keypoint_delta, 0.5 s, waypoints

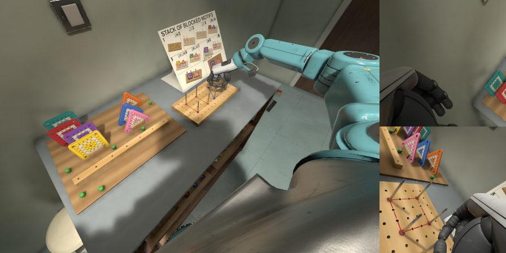R 120 429 564, -11 99 2, -97 -11 21, 0, tips 18 37 106, 19 53 108, 7 44 66. L -504 142 144, 0 100 0, 55 0 -83, 23, tips 15 -28 124, 24 -65 125, 6 -65 125. Base. Head -33 52. Camera 525, 0 79 61, 100 0 0

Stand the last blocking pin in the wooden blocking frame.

R500513500500499500500499500t501503499i500497499m500500500 L500500500503500496498500503t500501500i500500500m500500500 B500500500
